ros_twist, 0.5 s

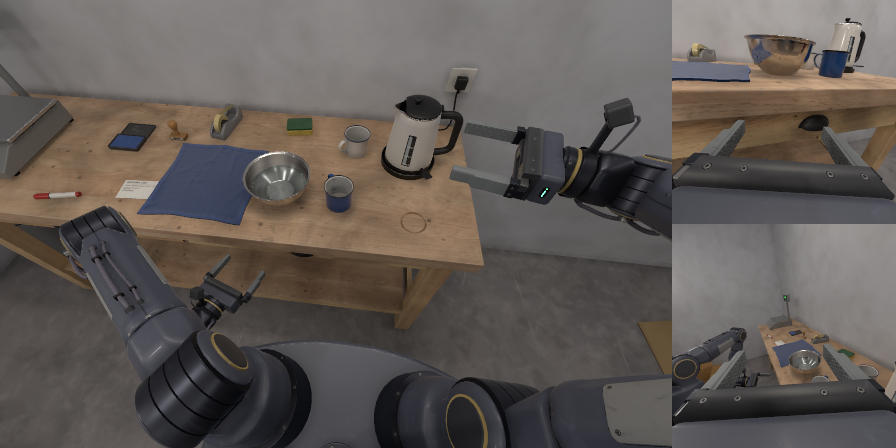R 409 -145 579, 30 95 -7, 95 -30 -5, 110. L 376 320 117, 94 -31 -12, -32 -95 -1, 110. Camera 43 10 882, 56 7 -83, 12 -99 0

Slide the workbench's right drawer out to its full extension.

right_twist: {linear: {x: 0.000, y: -0.001, z: 0.000}, angular: {x: 0.00, y: 0.00, z: 0.00}}
right_gripper: {position: 0.110}
left_twist: {linear: {x: 0.060, y: -0.190, z: -0.114}, angular: {x: -0.02, y: -0.05, z: 0.46}}
left_gripper: {position: 0.110}
